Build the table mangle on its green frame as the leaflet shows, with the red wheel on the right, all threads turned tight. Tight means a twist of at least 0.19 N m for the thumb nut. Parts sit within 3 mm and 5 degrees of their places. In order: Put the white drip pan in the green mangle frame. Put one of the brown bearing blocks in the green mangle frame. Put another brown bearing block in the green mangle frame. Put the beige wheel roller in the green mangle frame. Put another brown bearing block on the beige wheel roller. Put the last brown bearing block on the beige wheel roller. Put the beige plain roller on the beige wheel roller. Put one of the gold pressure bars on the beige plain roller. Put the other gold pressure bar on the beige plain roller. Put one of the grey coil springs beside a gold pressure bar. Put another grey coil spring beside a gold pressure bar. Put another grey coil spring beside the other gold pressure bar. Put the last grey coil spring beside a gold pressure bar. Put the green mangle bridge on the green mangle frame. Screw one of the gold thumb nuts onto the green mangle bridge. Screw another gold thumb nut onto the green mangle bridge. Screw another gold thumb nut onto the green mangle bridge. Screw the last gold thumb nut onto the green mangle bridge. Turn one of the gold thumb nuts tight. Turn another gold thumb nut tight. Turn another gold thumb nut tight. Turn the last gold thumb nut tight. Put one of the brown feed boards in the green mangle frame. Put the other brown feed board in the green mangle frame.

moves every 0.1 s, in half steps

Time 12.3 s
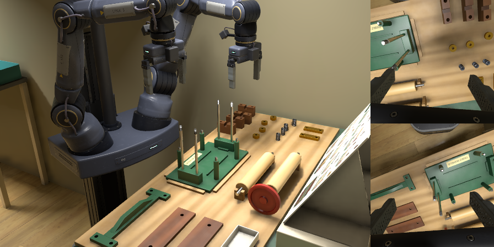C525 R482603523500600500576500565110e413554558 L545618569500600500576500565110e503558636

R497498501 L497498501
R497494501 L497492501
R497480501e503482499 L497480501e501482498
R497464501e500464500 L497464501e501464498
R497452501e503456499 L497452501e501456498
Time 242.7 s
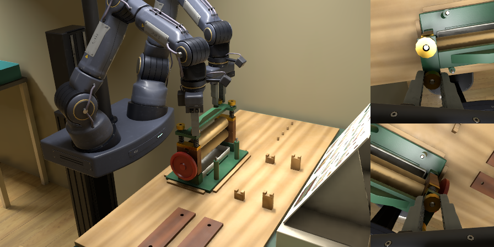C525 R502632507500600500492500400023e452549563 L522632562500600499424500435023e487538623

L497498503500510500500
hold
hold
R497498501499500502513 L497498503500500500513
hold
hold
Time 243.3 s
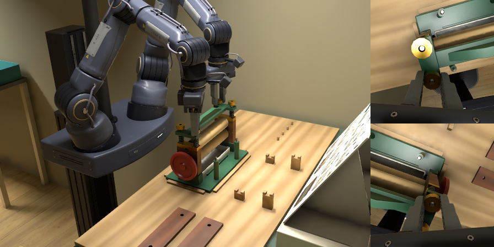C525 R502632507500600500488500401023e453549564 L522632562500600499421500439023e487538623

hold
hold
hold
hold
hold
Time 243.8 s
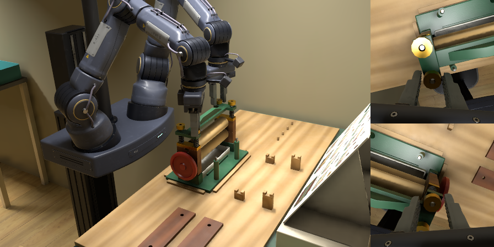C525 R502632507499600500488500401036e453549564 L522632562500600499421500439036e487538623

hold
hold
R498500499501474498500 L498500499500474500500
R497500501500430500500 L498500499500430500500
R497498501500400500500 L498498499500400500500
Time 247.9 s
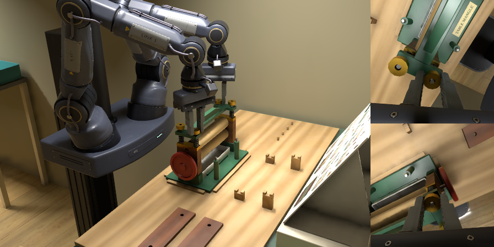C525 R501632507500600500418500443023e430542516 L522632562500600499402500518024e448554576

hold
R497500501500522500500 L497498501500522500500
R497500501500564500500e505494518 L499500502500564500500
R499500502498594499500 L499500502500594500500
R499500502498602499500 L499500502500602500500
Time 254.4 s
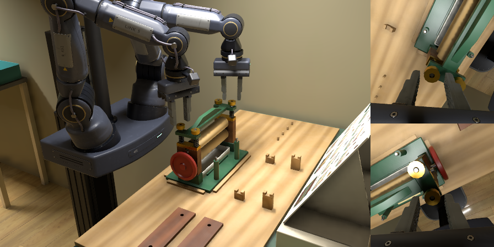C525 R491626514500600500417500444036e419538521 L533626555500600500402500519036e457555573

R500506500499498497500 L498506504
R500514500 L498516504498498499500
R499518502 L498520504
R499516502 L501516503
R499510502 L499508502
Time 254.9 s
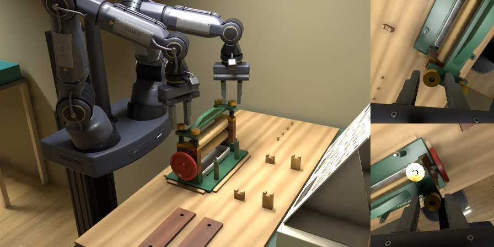C525 R491630513501600500418501443036e420538521 L533630555500600499402500518036e457556572

L499502502
hold
R499498502500500500476 L498498504500500500476
hold
hold
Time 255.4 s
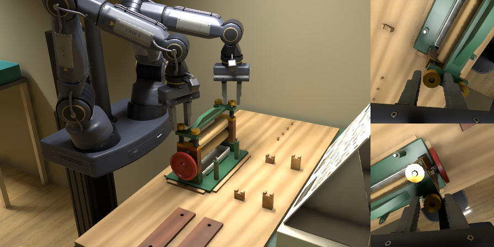C525 R491630513501600500418501443034e420538521 L533630555500600499402500518025e457556572

hold
hold
hold
R498498504498508499500 L497500501500508500500
R498498504500546500500 L497500501500546500500
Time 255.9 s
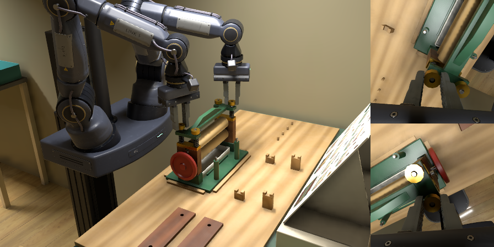C525 R491630513501600500414500449024e420538521 L533630555500600500403501525023e457556572

R498498504500586500500 L497500501500588500500e518474530
R498498504500606500500 L497500501500608500500
R499498502500610500500e506496520 L497500501500610500500
R499498502500608500500 L497500501500610500500
R499498502501612498500 L497500501500614500500e530472541
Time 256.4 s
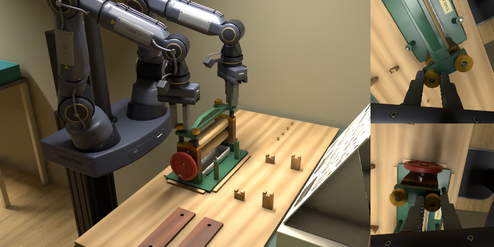C525 R491631513500600500411500545023e421537525 L533630555500600500469500595023e463547583

R499498502501610498500 L497500501500612500500
R499498502501610498500 L497500503500610500500
R499498502501612498500e509498526 L497500503500612500500e533482540
R499498502501608498500 L497500503500610500500
R499498502501610498500 L497500503500612500500
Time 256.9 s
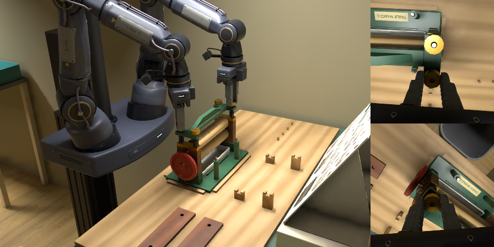C525 R491631513500600500484500599023e423536531 L533631555500600499558500582023e471542594

R500498500500612500500 L497500503500612500500e534490537
R500498500500612500500 L497500503500614500500
R500498500501612498500 L497500503500614500500
R500498500501608498500e515500537 L497500503500610500500e527496527
R500498500501610498500 L497500503500610500500
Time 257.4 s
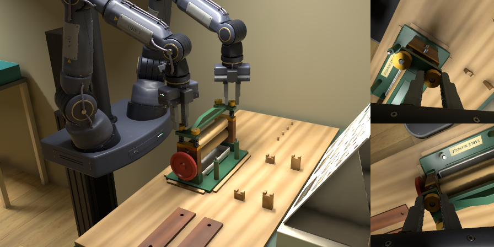C525 R491631514500600500583500555023e426536539 L533631555500600499598500480023e480539604

R500498500501612498500 L498500504500612500500
R500498500500610500500 L498500504500612500500
R500498500498610499500 L498500504500612500500e522500520
R498498499498610499500 L498500504498610499500
R498498499500608500500e530514557 L499500502498610499500
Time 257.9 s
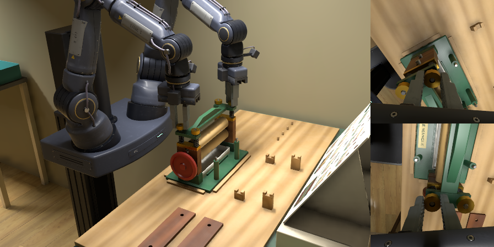C525 R491631514500600500589500455023e431537551 L533631555500600500532500405023e487539610

R498498499498608499500 L499500502498610499500
R498498499498612499500 L499500502498612499500
R498498499500606500500 L499500502498606499500
R498498499500584500500 L499500502498584499500e511502509
R497498501498562499500 L499500502498562499500
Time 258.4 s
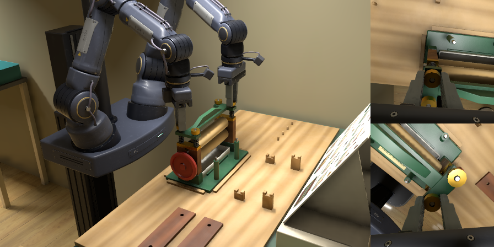C525 R491631514500600500519500402023e440543565 L533631555500600500443500418023e492540614

R497498501498554499500 L499500502498552499500
R497498501500550500500 L497500501500548500500e520506515
R497498501500536500500 L497500501500536500500e525508517
L499500502498516499500
hold
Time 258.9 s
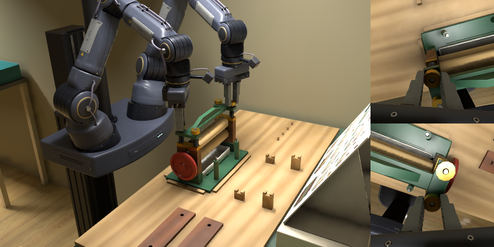C525 R491631514500600500488500401023e443546571 L533631555500600499421499439023e496541618

R497498501500500500500
R497498501500500500513 L499500502500498500513
hold
hold
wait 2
L496498500
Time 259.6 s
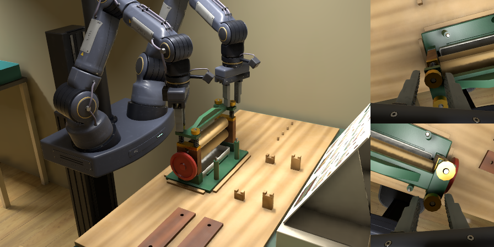C525 R491631514500600500488500401036e443546571 L533631555500600499421499439036e496541618

hold
R497500501500472500500 L498498499500472500500
R497500501500426500500 L498498499500426500500
R498500499500398500500 L498498499500398500500
R498498499500392500500 L496498500500392500500
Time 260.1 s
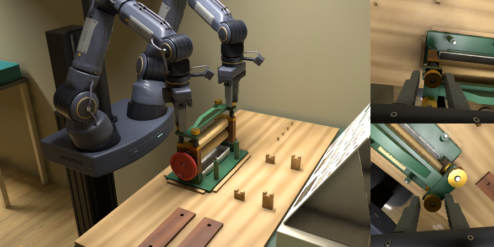C525 R491631514500600500524500403036e439542564 L533631555500600499448499414036e494541616

R498498499498390499500 L497498501500390500500
R497498501498390499500 L497498501500392500500e480496480
R497498501500390500500 L497500501502390501500
R497498501500390500500e478488451 L498500499502388501500
R498498499500392500500 L500498500500390500500
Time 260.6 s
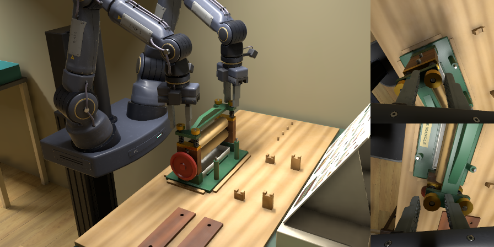C525 R491631513501600500598499482036e430537549 L533631555500600500557500418036e489540612

R497500501499390502500 L499498502500390500500
R499500502500390500500 L497500503500390500500e475500478
R499498502500390500500 L497500501500388500500
R497498501498392499500 L497498501500392500500
R497498501498392499500 L499498502500392500500e475500472
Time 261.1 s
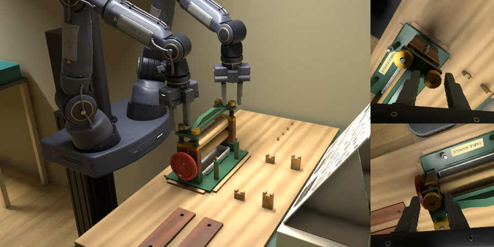C525 R491631513501600500565500576036e425536537 L533631555500600499600500507036e483539607

R497498501500388500500 L497498501499388502500
R497500501499390502500 L497498501499390502500
R499500502499392502500e497502481 L499500502502392501500e471508466
R499498502500392500500 L499500502502392501500
R499498502500390500500 L498498499500390500500
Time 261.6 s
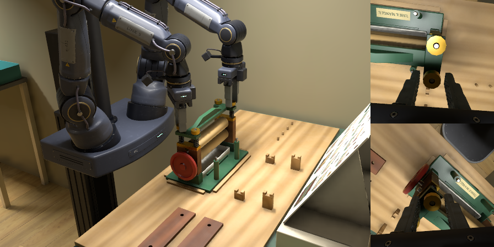C525 R491631513500600500466500594036e423536529 L533631555500600500543500590036e475540598

R497498501500390500500 L497498501500390500500e467512460
R497500501500388500500 L498500504500390500500
R497500501498388499500 L499500502500390500500
R499498502498390499500 L499498502500388500500e470524454
R499498502500392500500 L497498501500392500500
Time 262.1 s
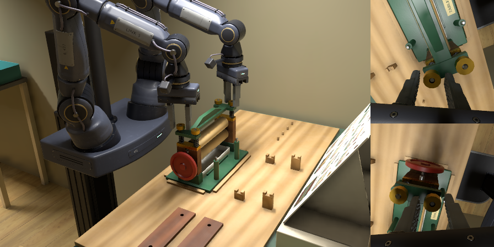C525 R491631513500600500402501517036e421537524 L533631555500600500443500582036e466545587

R499498502500392500500e500502491 L497500501500392500500
R499498502498392499500 L499500502500392500500
R498500504498420499500 L499498502500422500500
R498500504500464500500 L499498502500466500500
R499498502
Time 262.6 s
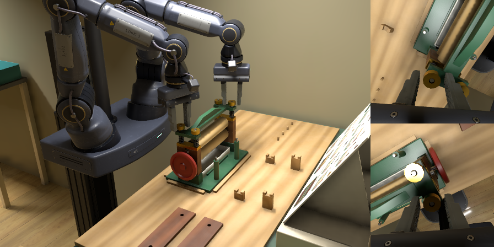C525 R491631513501600500417500444036e420538521 L533631555500600500402500519036e461550578

R499498502500500500476 L500500504500500500476
hold
hold
hold
hold
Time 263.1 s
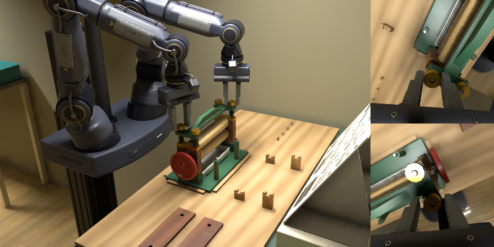C525 R491631513501600500418500443036e420538521 L533631555500600500402500518024e461550578

hold
hold
hold
hold
R499498502500530500500 L497498501498528499500e506496507
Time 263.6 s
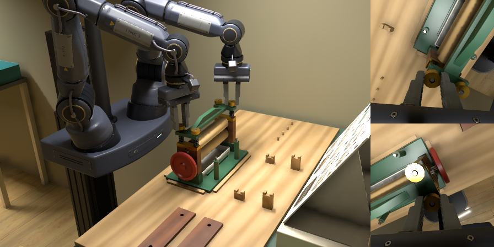C525 R491631513501600500418500443023e420538521 L533631555500600500402500518023e461550578

R499498502500574500500 L497498501498574499500
R499498502500600500500 L497500501500602500500
R499500502500610500500 L497500501500610500500
R499498502500612500500 L497500501498612499500e531476544
R499498502501612498500e507496523 L497498501500612500500
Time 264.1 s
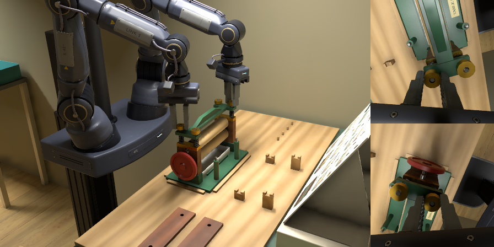C525 R491631513500600499404500528023e421537524 L533631555500600500452500588023e467544588

R499498502501610498500 L497498501500610500500
R499498502500610500500 L497498501497610501500
R499498502501610498500 L497498503500610500500
R499498502501612498500 L497498503500612500500e531490533
R499498502501610498500 L497498503500610500500
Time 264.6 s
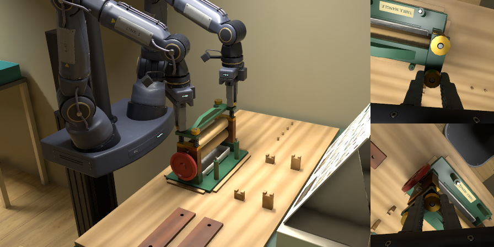C525 R491631514500600500477500597023e423536530 L533631555500600500552500585023e476540599

R500500500501608498500e511498529 L497498503500608500500
R500500500500608500500 L497498503500608500500
R500500500500610500500 L497498503500610500500
R500500500501610498500 L497498503500610500500e525500522
R500500500501610498500 L497498503500610500500
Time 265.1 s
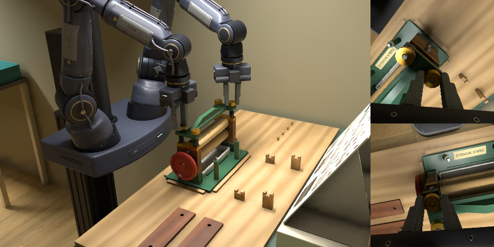C525 R491631514500600500571500570023e425536538 L533631555500600499600500498023e484539607

R500500500501612498500 L498498504500610500500
R500500500501612498500e521504546 L498498504500610500500
R500500500501610498500 L498498504500610500500
R500500500498610499500 L498498504500610500500e518502514
R498500499500612500500 L498498504498612499500
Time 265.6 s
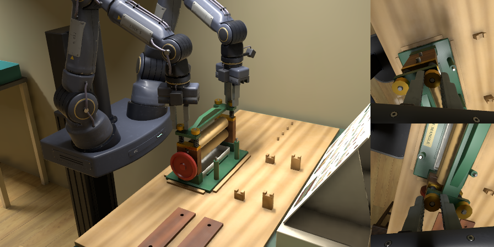C525 R491631514500600500596500472023e431537550 L533631555500600500548500412023e490540612

R498500499501610498500 L499498502498608499500
R498500499498608499500 L499498502500608500500
R498500499498608499500 L499498502500610500500
R497500501500610500500 L499498502498610499500
R497500501500610500500 L499498502498608499500e512504512
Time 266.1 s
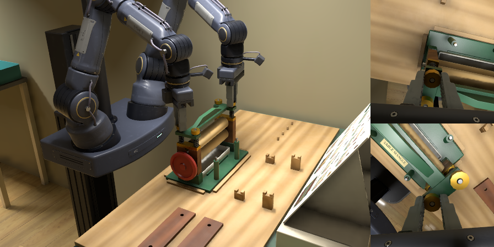C525 R491631514501600500525500403023e439542564 L533631555500600500448500414023e496541617

R497500501500582500500 L499498502498582499500
R497498501500534500500 L499498502498536499500
hold
R497498501500500500500
R497498501500500500513 L499498502500498500513
hold
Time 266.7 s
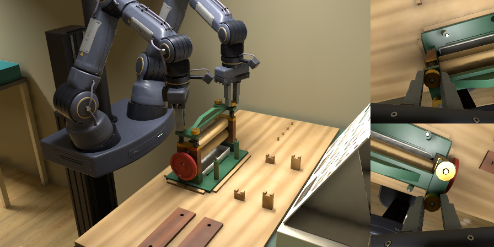C525 R491631514501600500488500401023e443545570 L533631555500600500420499439023e497542618

hold
hold
hold
L496500500
hold
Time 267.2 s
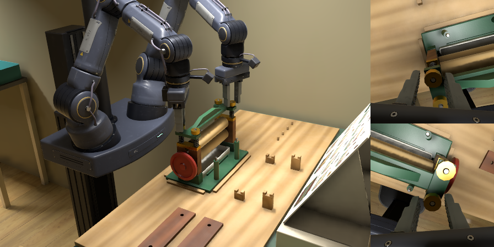C525 R491631514501600500488500401036e443545570 L533631555500600500421499439036e497542618

R498500499500472500500 L497500501500470500500
R498500499500426500500 L498498499500426500500
R498498499498398499500e471476457 L498498499500400500500
R497498501498390499500 L498498499500390500500
R497500501500390500500 L497498501500390500500
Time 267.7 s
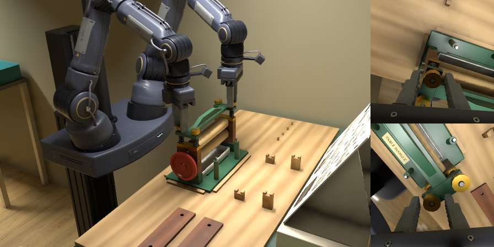C525 R491631514501600500553499415036e436540561 L533631555500600499477499403036e494541616

R497498501500390500500 L497498501500390500500e478494480
R498498499500392500500 L497500501500390500500
R497498501500392500500 L497500501500390500500
R499498502498390499500 L499498502502388501500
R499498502498394499500 L498498499502392501500
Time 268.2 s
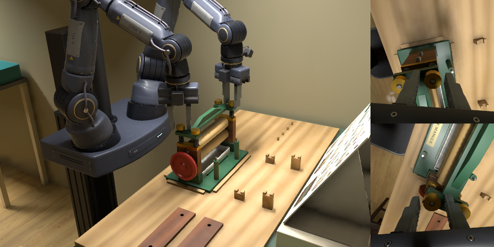C525 R491631514501600500600499502036e429536546 L533631555500600499572500431036e488539611

R497500501499388502500 L497498501500390500500e474500475
R497500501499390502500 L497498501500392500500
R497498501500390500500e489500469 L497498501499390502500
R499498502500390500500 L499498502499390502500
R499498502500390500500 L499500502500390500500
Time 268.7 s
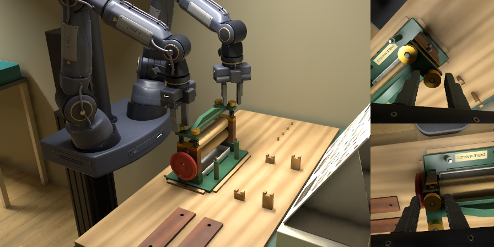C525 R491631514500600500548500588036e425536535 L533631555500600499596501528036e482539605

R498498499500390500500 L497500501500388500500e469504467
R497498501500392500500 L497500501502392501500
R499500502498392499500 L497498501502392501500
R499500502498392499500 L499498502500390500500
R497498501500390500500 L499498502500390500500e467512461
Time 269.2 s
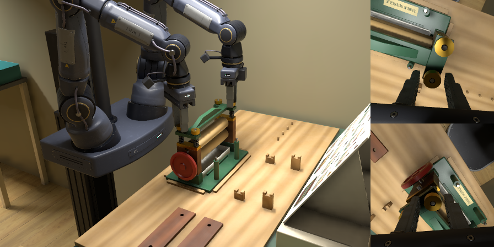C525 R491631513501600500448501585036e422537528 L533631555500600500523500597036e474541597

R497498501499390502500 L499500502500390500500
R499498502498390499500 L497500501500390500500
R499498502500392500500e498502490 L499500502500392500500e469522456
R497500501500390500500 L499498502500390500500
R499500502498388499500 L499498502500390500500
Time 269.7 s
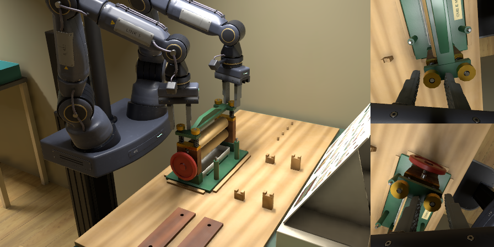C525 R491631513500600500400500508036e421537523 L533631555500600500435500576036e465546585

R499498502498390499500 L497500501499392502500
R498498504500418500500 L499500502500420500500e481524463
R499500502500464500500 L499498502500464500500
L497498503500492500500
R498498504500500500476 L498500504500500500476
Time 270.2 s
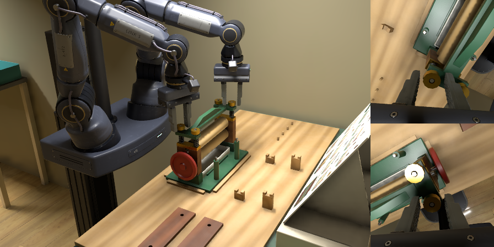C525 R491631513501600500418500443036e421538521 L532631555500600500402500518036e461550578

hold
R499498502
hold
hold
hold
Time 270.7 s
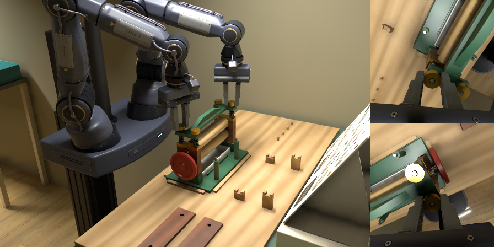C525 R491631513501600500418501443024e420538521 L533631555500600500402500518024e461550578

hold
R499500502500528500500 L498498504500528500500
R499500502500574500500 L498498504500574500500
R499500502500604500500 L498498504498602499500
R499500502500608500500 L498498504498608499500e527476542
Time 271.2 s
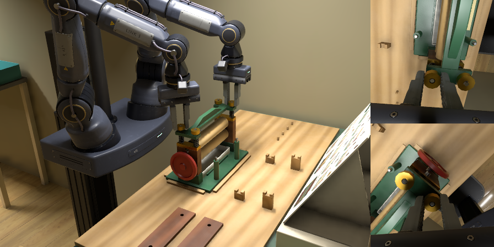C525 R491631513501600500401501486023e421537522 L533631555500600500420500560023e464546584

R499500502500610500500e507496523 L498498504500612500500
R499500502500610500500 L499498502500612500500
R499500502500612500500 L499498502500612500500
R499500502500610500500 L499498502498610499500
R499500502501610498500 L499498502498610499500e530488537
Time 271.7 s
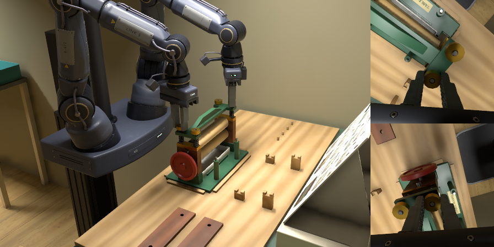C525 R491631513500600500431500572023e422537527 L533631555500600500502500600023e473541595

R499500502501610498500 L499498502498610499500
R499500502501610498500e510498526 L499498502498610499500
R499500502500610500500 L499498502498610499500
R500500500500612500500 L499498502500612500500
R500500500501612498500 L497498501500610500500
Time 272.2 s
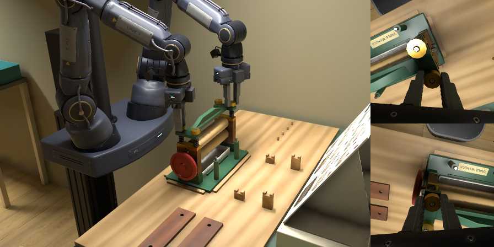C525 R491631514500600500538500592023e424536534 L533631555500600500593500538023e481539604

R500500500501608498500e513500534 L497498501500608500500e523500523
R500500500501608498500 L497498501498608499500
R500500500501610498500 L497498501498608499500
R500500500501610498500 L497498501500610500500
R500500500500608500500 L497498501500608500500e518502514
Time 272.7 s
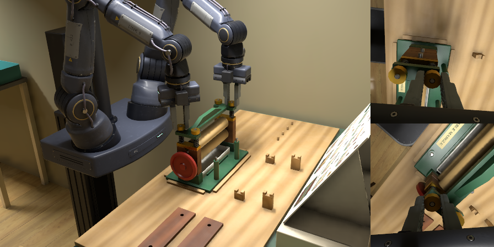C525 R491631514500600500597500524023e428536544 L533631555500600500586500448023e488540611

R500500500500610500500 L497498501498610499500
R498500499501612498500e530512557 L497498501498612499500
R498500499500612500500 L497498501500612500500
R498500499498610499500 L497498501498610499500
R498500499498610499500 L497498503498610499500
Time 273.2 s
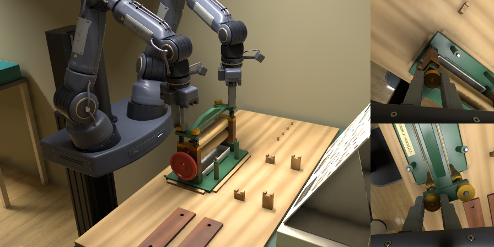C525 R491631514501600500561500421023e435540558 L533631555500600500487500401023e494541615

R498500499500608500500 L497498503498608499500e515504511
R497500501500610500500 L497498503500610500500
R497500501500582500500 L497498503500582500500
R497500501500534500500 L497498503500534500500
hold
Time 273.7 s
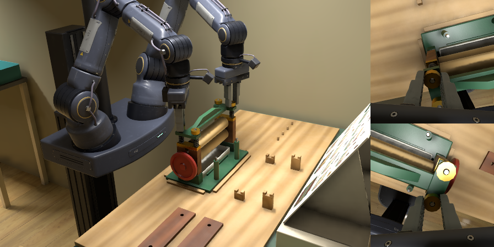C525 R491631514501600500488500401023e443545569 L533631555500600500421500439023e497542618

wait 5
L497498501500500500500
hold
hold
hold
R497500501500500500513 L497498501500500500513
hold
hold
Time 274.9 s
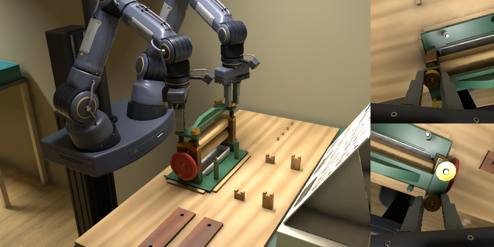C525 R491631514501600500488500401026e443545569 L533631555500600500420500440023e497542618

hold
hold
hold
R498500499500496500500 L498500499500494500500
R497500501500458500500 L497500501500456500500
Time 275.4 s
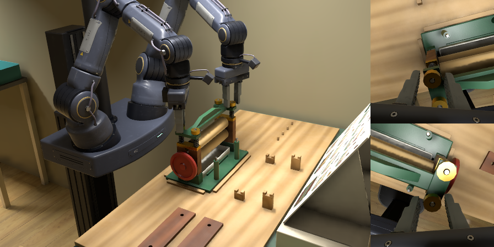C525 R491632514500600500493500400036e443545569 L533631555500600500424499435036e497542618

R497498501498414499500 L499498502500414500500
R496498498498394499500 L497498501500394500500
R496498498500390500500 L497498501500390500500
R498498499500392500500 L497498501500390500500e479494482
R499498502500390500500 L497498501500390500500
